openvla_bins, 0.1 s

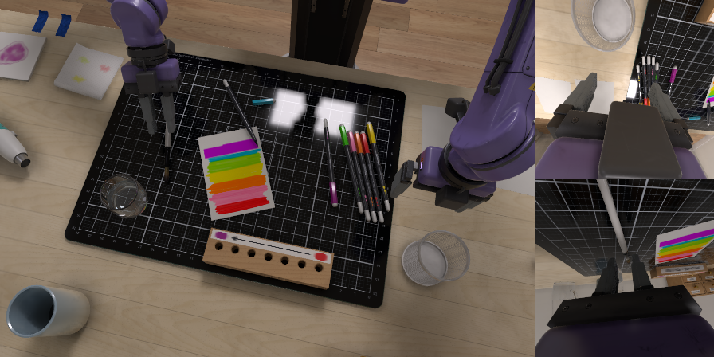R -208 -104 769, 4 87 50, 100 -5 0, 26. L 263 27 640, 2 34 94, -97 -22 10, 94. Base. Camera 1499, -2 -34 -94

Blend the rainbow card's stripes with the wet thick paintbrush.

128 130 133 128 128 128 72 128 128 128 128 128 128 255 128 128 128
